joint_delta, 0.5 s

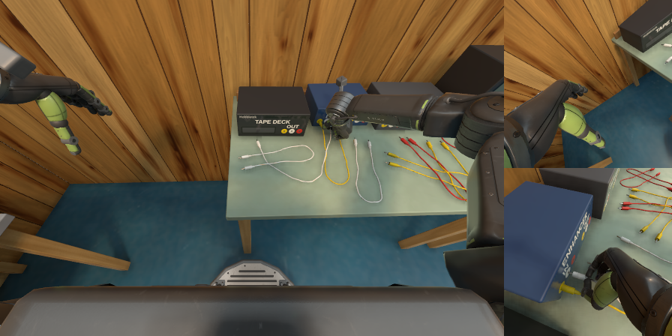R joints 96 36 -121 76 -115 65 -26, 644 -314 838, 48 23 -85, 0 -97 -26, 0, tips 17 37 107, 19 53 108, 7 44 66, -10 42 58, -22 41 53. L joints 100 85 -67 127 86 -88 41, 381 342 1078, 0 0 -100, -100 0 0, 96, tips 15 12 123, 21 -106 124, 4 -106 125, -13 -107 122, -28 -104 102. Torso joints 368. Base. Head 0 54. Camera 95 1 1327, 59 0 -81, 0 -100 0

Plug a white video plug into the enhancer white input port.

R498492502487497501510501t501509495i502491495m500501498r499501498l500501499 L499499499499499500500500 B500500500 E499500
